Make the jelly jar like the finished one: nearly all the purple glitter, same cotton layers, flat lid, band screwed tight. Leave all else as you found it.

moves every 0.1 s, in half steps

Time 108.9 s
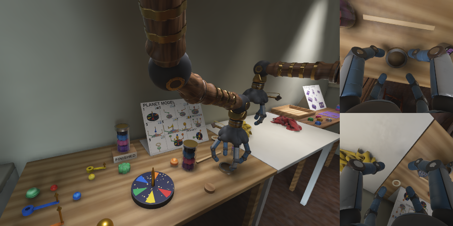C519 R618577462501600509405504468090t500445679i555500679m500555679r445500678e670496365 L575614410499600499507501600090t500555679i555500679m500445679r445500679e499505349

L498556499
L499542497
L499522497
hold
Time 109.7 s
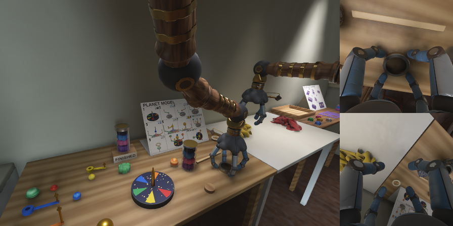C519 R618577462501600509405504468090t500445679i555500679m500555679r445500678e670496365 L575622410500600500507500600083t500552679i551500679m500448679r448500679e505505349

Lt500496500i495500500m500505500r504500500
Lt500496500i495500500m500505500r504500500
Lt500496500i495500500m500505500r504500500
Lt500496500i495500500m500505500r504500500
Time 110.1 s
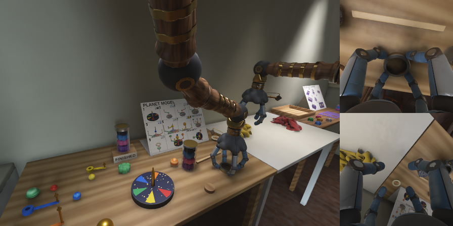C519 R618577462501600509405504468090t500445679i555500679m500555679r445500678e670496365 L575622410500600500507500600074t500547679i546500679m500453679r452500679e505505349

Lt500501500i495500500m500501500r504500500
Lt500497499i494500498m500506498r505500499
Lt500488496i483500493m500518493r517500494
Lt500480493i472500488m500528488r527500489
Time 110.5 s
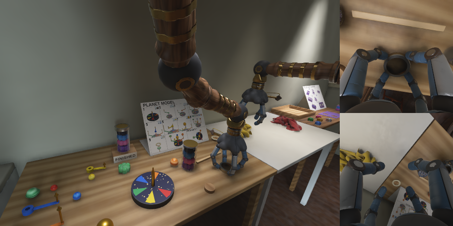C519 R618577462501600509405504468090t500445679i555500679m500555679r445500678e670496365 L575622410500600500507500600070t500546678i544500678m500456678r454500678e505505349

Lt500479492i470500487m500530487r530500487
Li471500488
Lm501529488
hold
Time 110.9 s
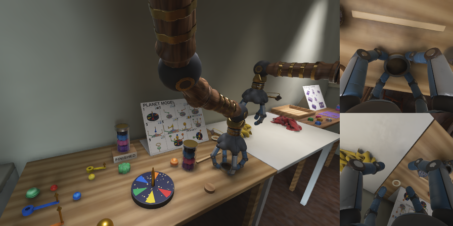C519 R618577462501600509405504468090t500445679i555500679m500555679r445500678e670496365 L575622410500600500507500600069t500545678i543500678m499456678r454501678e505505349

Lr529499488
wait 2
L496492498
L496470498
L496444498500496500500
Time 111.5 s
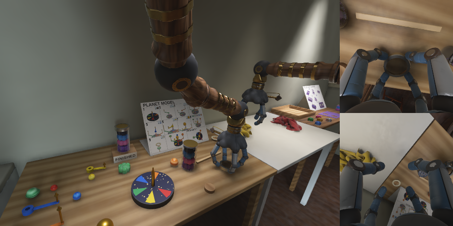C519 R618577462501600509405503468090t500445679i555500679m500555679r445500678e670496365 L575618410500600500506500600069t500545678i543500678m499456678r454501678e502505349

R497496497 L488426501500480500500
L475420506500458500500
L459424512498434499500e455506497
L449432516498416499500
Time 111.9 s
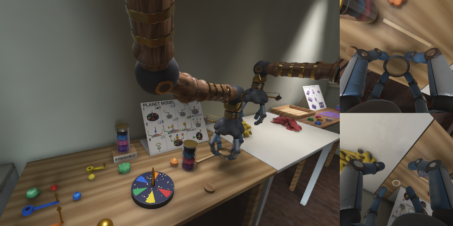C519 R618577461501600509405503468090t500445679i555500679m500555679r445500678e671496365 L568601413501600500467500595069t500545678i543500678m499456678r454501678e491507347

L446438517497408501500
L446444513497406501500i472502488m502529488
L447452511497406501500
L448458507497406501500
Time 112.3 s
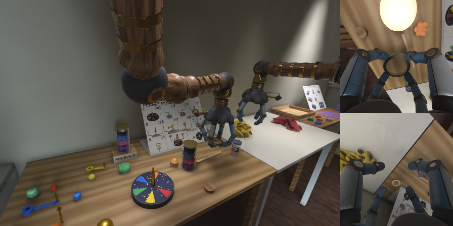C519 R618577461501600509405503468090t500445679i555500679m500555679r445500678e671496365 L557589416501600500413501549069t500545678i544501678m500456678r454500678e484512341

L448462503499406502500
L449466501499406502500
L448470498499406502500
L450472495499406502500
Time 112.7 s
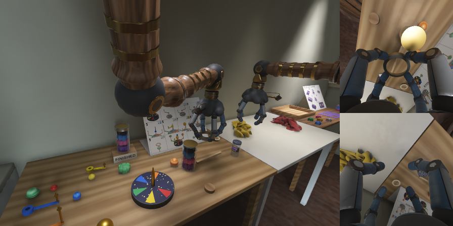C519 R618577461501600509405503468090t500445679i555500679m500555679r445500678e671496365 L547583417501600500401501488069t500545678i544501678m500456678r454500678e483517333

L452476489499406502500
L453482487499406502500
L452490485499406502500e502514472
L454496481499408502500
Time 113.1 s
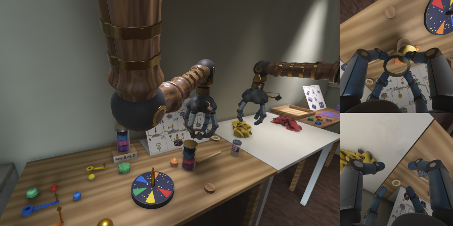C519 R618577461501600509405503468090t500445679i555500679m500555679r445500678e671496365 L536579415501600501434501425069t500545678i544501678m500456678r454500678e484521324

L456502480499414502500
L463506481500424500500
L475514486500450500500
L486520492499476502500
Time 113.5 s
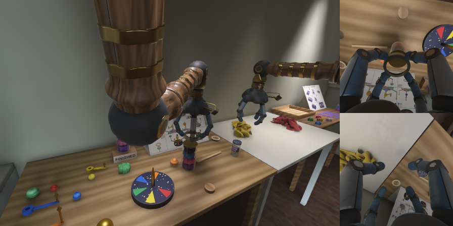C519 R618577461501600509405504468090t500445679i555500679m500555679r445500678e671496365 L528581411501600500486501401069t500545678i544501678m500456678r454500678e485525316

L495514497499492502500t500479492i471500488m500528489
L499504497
L499498497
hold
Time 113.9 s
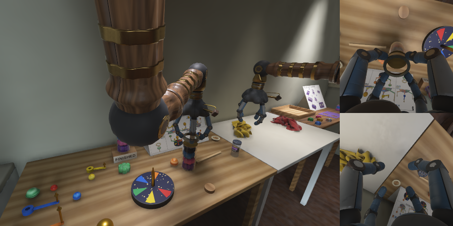C519 R618577462501600509405503468090t500445679i555500679m500555679r445500678e670496365 L528582411500600500488500401069t500545678i543500678m500456678r454500678e486525316

hold
hold
hold
hold
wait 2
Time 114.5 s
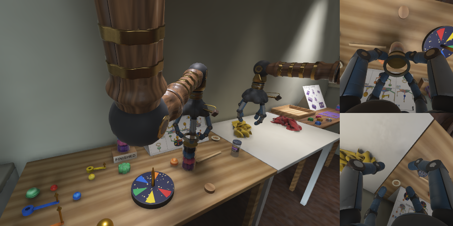C519 R618577462501600509405504468090t500445679i555500679m500555679r445500678e671496365 L528582411500600500487500401069t500545678i543500678m500456678r454500678e486525316

L503502497501500512500
L509508495500500524500
L511512496499500526500
L510514498501500522500
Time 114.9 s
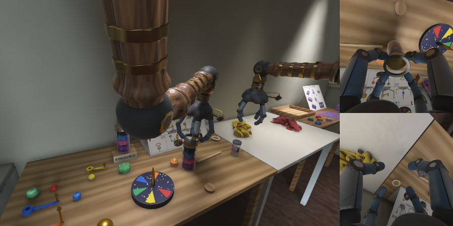C519 R618577462501600509405504468090t500445679i555500679m500555679r445500678e671496365 L529585411485599500488498401069t500545678i543500678m500456678r454500678e487523320

L508514497501500518500
L503510497501500512500
L497506497500500504500
L495504497
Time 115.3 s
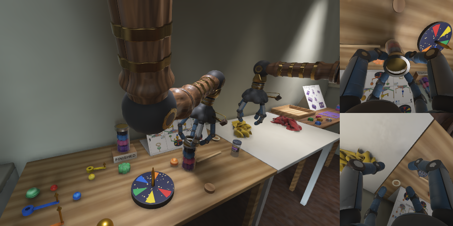C519 R618577462501600509405504468090t500445679i555500679m500555679r445500678e671496365 L530587411477597500488497401069t500545678i543500678m500456678r454500678e489522323

L490502498501500498500
L486500498501500494500
L486504498501500483500
L486508496501500474500i472502488m502528489r530499488
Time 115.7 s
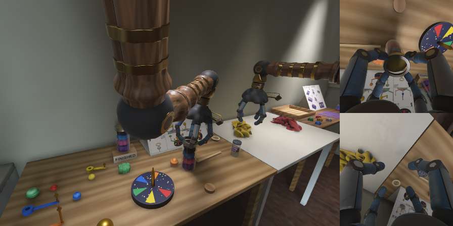C519 R618577462501600509405503468090t500445679i555500679m500555679r445500678e671496365 L528588411486599500488498401069t500545678i543500678m500456678r454500678e488523320

L488506497499500473500
L493506497500500476500
L496506498
L499508497500500496500
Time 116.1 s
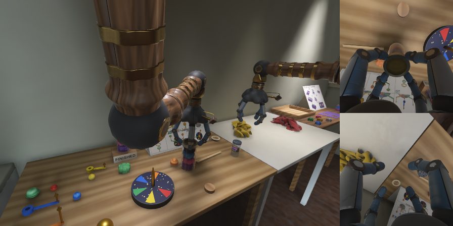C519 R618577461501600509405504468090t500445679i555500679m500555679r445500678e671496365 L527590411500600500488500401069t500545678i544501678m501456678r455499678e486525315

Li471501488m500529489r529501488
hold
hold
hold
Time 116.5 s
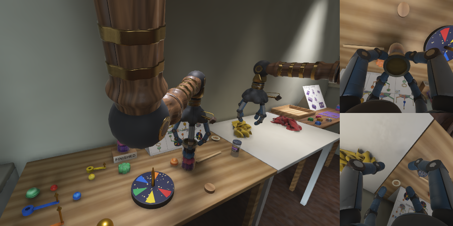C519 R618577461501600509405504468090t500445679i555500679m500555679r445500678e670496365 L527590411500600500488500401069t500545678i544501678m501456678r455500678e486525315

hold
L499504497500520500500
L500504496500542500500
L500504496502564501500
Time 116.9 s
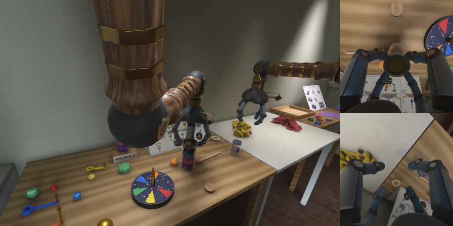C519 R618577461501600509405504468090t500445679i555500679m500555679r445500678e670496365 L527590411500600500466500406069t500545678i544500678m500456678r455500678e485525315

L499504497502584501500
L499504497500592500500e480492515
L499504497500592500500
L499506497500592500500
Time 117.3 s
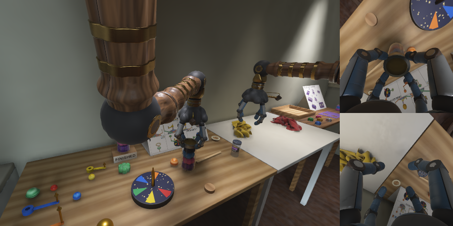C519 R618577461501600509405504468090t500445679i555500679m500555679r445500678e670496365 L527590411500600500414500449069t500545678i544500678m500456678r455501678e482524317

L499506497500594500500
L499506497500594500500
L499506497500592500500
L499506497500592500500e472488518
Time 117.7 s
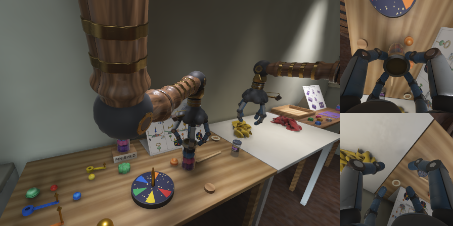C519 R618577461501600509405504468090t500445679i555500679m500555679r445500678e670496365 L527590411500600500402500517069t500545678i544500678m500456678r455501678e478523319

L499506497500592500500
L499506497500592500500
L500506496500594500500
L500506496500594500500
